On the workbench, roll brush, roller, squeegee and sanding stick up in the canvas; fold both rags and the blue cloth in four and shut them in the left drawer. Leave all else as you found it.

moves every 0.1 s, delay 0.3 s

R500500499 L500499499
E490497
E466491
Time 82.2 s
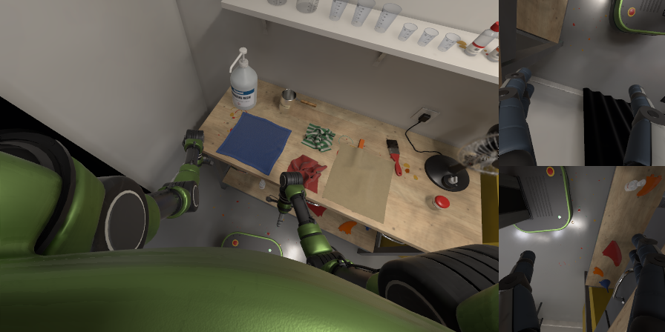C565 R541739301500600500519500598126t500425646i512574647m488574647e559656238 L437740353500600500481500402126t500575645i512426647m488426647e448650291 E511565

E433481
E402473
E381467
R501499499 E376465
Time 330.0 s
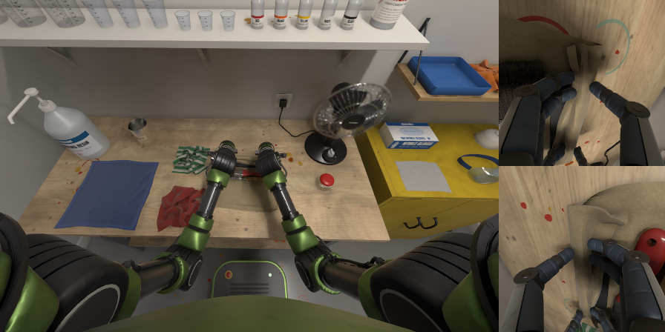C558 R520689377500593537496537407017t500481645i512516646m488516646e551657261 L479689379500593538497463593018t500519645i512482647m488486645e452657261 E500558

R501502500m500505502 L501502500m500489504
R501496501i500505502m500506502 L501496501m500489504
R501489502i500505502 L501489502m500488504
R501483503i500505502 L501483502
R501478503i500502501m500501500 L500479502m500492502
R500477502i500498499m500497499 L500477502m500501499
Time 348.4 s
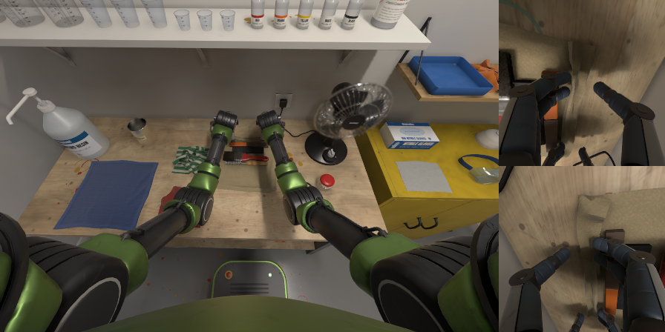C558 R522686411500598518495518402030t500475645i512523646m488523647e543639300 L479686412500598519497481598031t500525645i512477646m488477647e460639299 E500558

hold
hold
hold
hold
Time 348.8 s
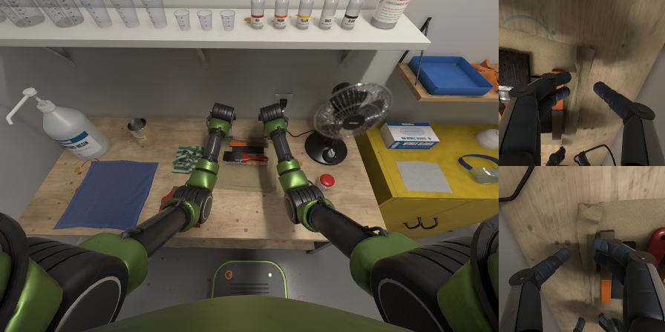C558 R524679410500599515496515401030t500476645i512523646m488523647e543638300 L477679410500599514497486599031t500525645i512477646m488477647e459639300 E500558

R503500497 L497500497
R507500496 L493501496501499500500
R512502493 L489503495
R515504492501500501500 L487505494501498500500
R516508491 L487508494501498499500
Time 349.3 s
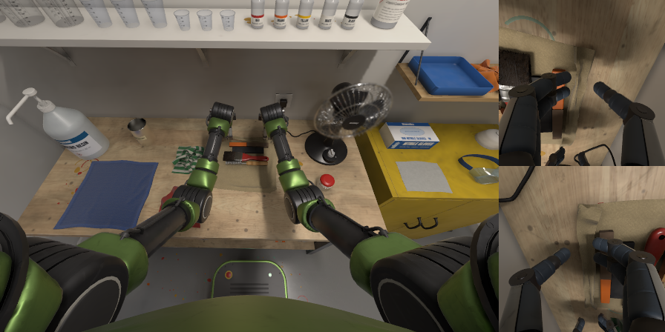C558 R524679409500599514496514401030t500476645i512523646m488523647e544638300 L477679410500599514497486599031t500525645i512477646m488477647e459638300 E500558

R515511491 L487510495501497499500
R511513492501500500500 L491513497502498500500
R508516493 L494516497
R505516495501500500500 L497516498
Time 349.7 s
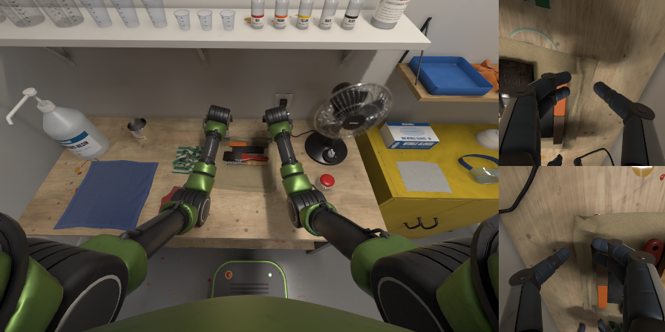C558 R529681407500599515496515401030t500476645i512523646m488523647e546641297 L472681408500599515495485599031t500525645i512477646m488477647e457641298 E500558

R502514496 L498513498501500500500
R501511497501500500500 L499510499
R500508498 L500508499
L500504499
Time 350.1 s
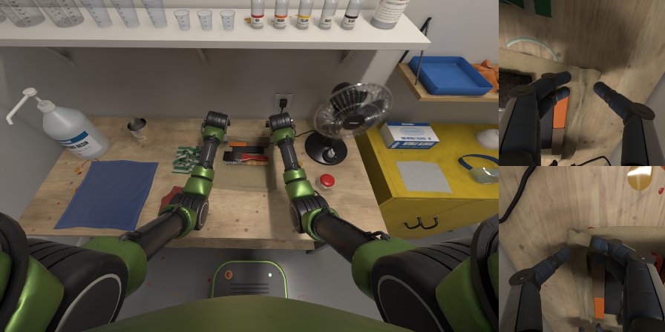C558 R532685405500599516496516401030t500476645i512523646m488523647e548643294 L470686408500599516493484598031t500525645i512477646m488477647e456642296 E500558

hold
R500500499
hold
hold
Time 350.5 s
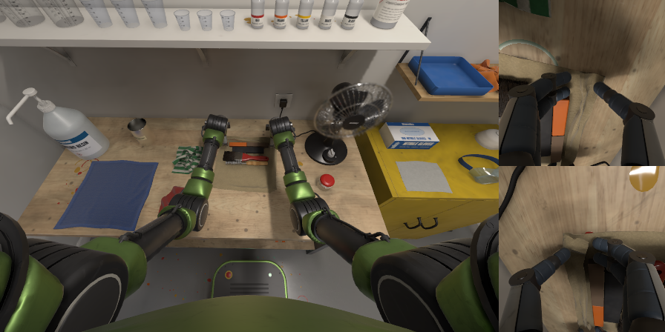C558 R532690405500599517496517401030t500476645i512523646m488523647e548644293 L470690408500599517493483598031t500525645i512477646m488477647e456642295 E500558

hold
R500499501501500500500 L500499501501500500500
R500499504 L500499504
R500498508502501500500 L500498507502500500500
R500498510502501500500 L500498509502500500500
R500499511503500500500 L500498510503500500500
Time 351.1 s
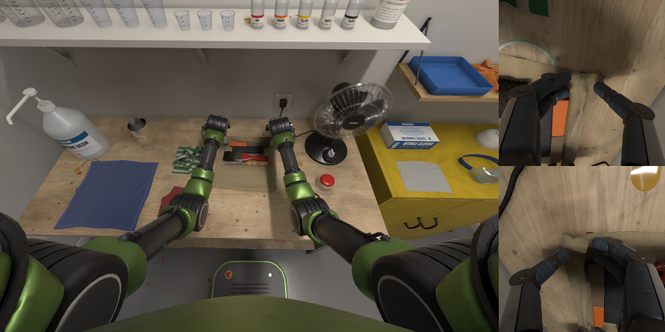C558 R532690405500599517496517402030t500476645i512523646m488523647e548644293 L470690408500599517493483598031t500525645i512477646m488477647e456643295 E500558

R501499512 L500499510
R501498512503500500500 L500499510503500500500
R501498512 L500498511
R500499511503500500500 L500498511503500500500
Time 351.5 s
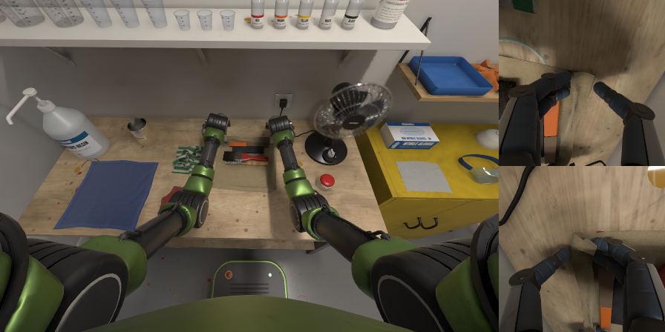C558 R532690408500598519496519402030t500476645i512523646m488523647e548643295 L470689411500598519493481598031t500525645i512477646m488477647e456641297 E500558

R500499512 L500498511
R500498512503500499500 L500499510502500500500
R500498512 L500498510503500500500
R500499512503500500500 L500499510503500500500
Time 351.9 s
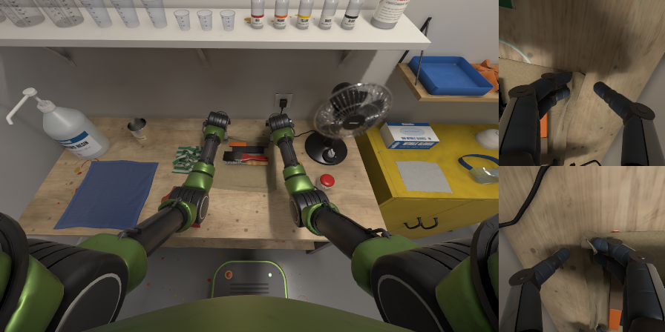C558 R532690414500597522496522403030t500476645i512523646m488523647e547641298 L470689416500597522493478597031t500525645i512477646m488477647e457639300 E500558

R500498512503500500500 L500499510503500500500
R500499511503500500500 L500498510503500500500
R500498512503500500500 L500498511503500500500
R500498512503500500500 L500499510503500499500
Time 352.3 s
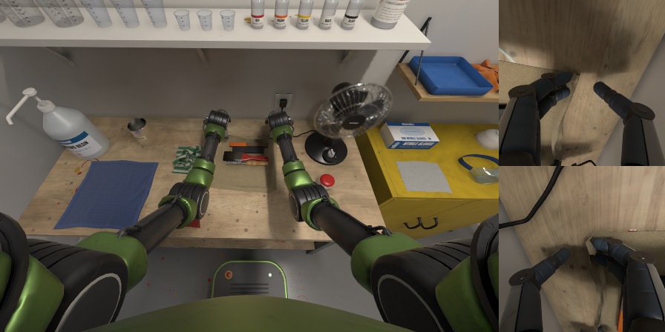C558 R532689418500597525496525403030t500476645i512523646m488523647e547638301 L470689420500597525493475597031t500525645i512477646m488477647e457637302 E500558

R501498512503500500500 L500499510503500499500
R501499511503500500500 L500498510503500500500
R500498512503500500500 L500498510503500500500
R500499510503500500500 L500498509
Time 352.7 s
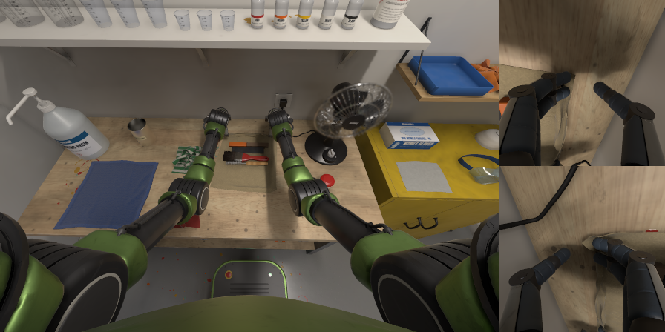C558 R532689423500596528496528404030t500476645i512523646m488523647e547636304 L470689424500596528493472596031t500525645i512477646m488477647e457635305 E500558

R500498509 L500499508502500500500
R501498507502500500500 L500498506502500500500
R501498504 L500499503
R501499502 L500499501
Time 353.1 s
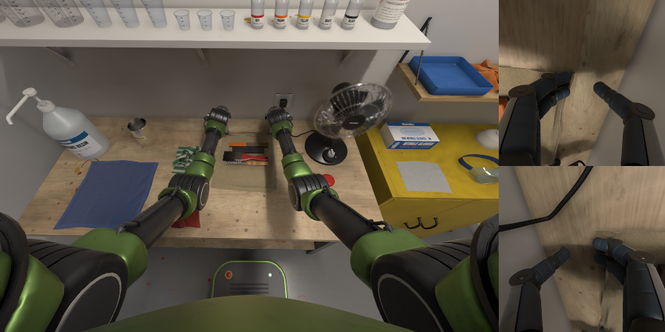C558 R532689427500595531496531405030t500476645i512523646m488523647e546633307 L470689428501595531493469595031t500525645i512477646m488477647e457633308 E500558

R500498500
hold
L500498499
hold
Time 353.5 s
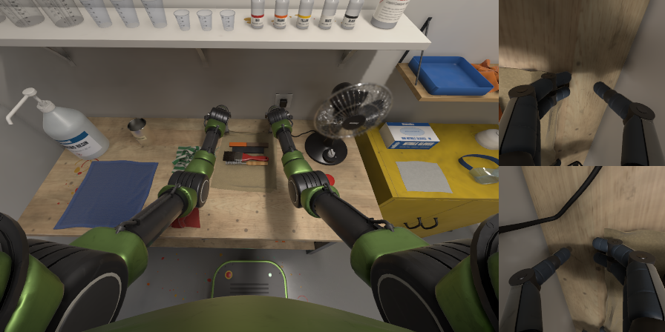C558 R532689429500595533496533406030t500476645i512523646m488523647e546631309 L470689430501595532493468594031t500525645i512477646m488477647e457631309 E500558

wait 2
R499491496t500496500i500504500m500504500 L501492497499500500500t500503500i500496500m500496500
R498482491498500500500 L502485495498501500500
R498474481496501500500t500497500 L505478491496501500500t500503500i500496500m500497500
R499473470495501501500i500502500 L507476486494501501500
R499477461494501501500 L509479483493501501500
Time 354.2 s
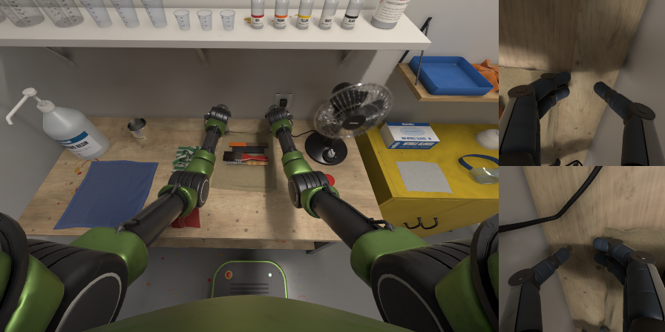C558 R532688429500595533496533406033t500474645i512524646m488525647e546631309 L470688429500595532493468595034t500526645i512476646m488475647e457631309 E500558

R499482456495501500500 L510484481493501501500
R499486454495501500500 L511489480494501500500
R499490453495501500500 L512491479495501500500
R500492452495501500500 L512492479495501500500
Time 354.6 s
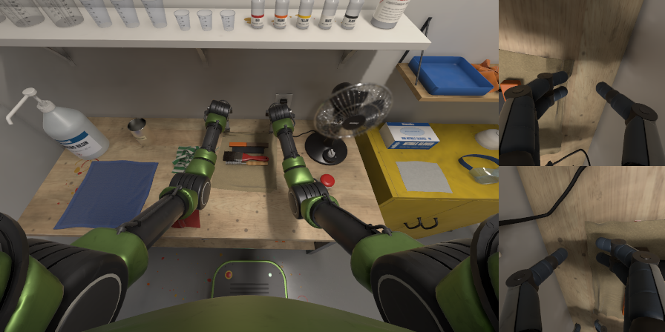C558 R532679419500596527494527404038t500472645i512527647m488527647e547637303 L472680425500597526495474597038t500528646i512473647m488473647e458632308 E500558

R500493452495501500500 L512493479495501500500
R500494452495502501500 L513496480494502500500
R500495452495502501500 L515497481494502501500
R501496452495503501500 L517499482494502501500
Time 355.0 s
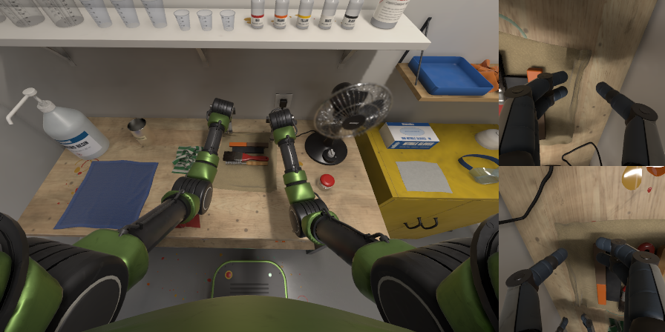C558 R532676402500598522493522403038t500472645i512527647m488527647e547645292 L476677418500598519496481598038t500528646i512473647m488473647e460634306 E500558

R504497452495504500500 L518499482494501500500
R507497453495505500500 L520501483494501500500
R509498453495505500500 L521501483495501500500
R512498453495505501500 L522502484495501500500
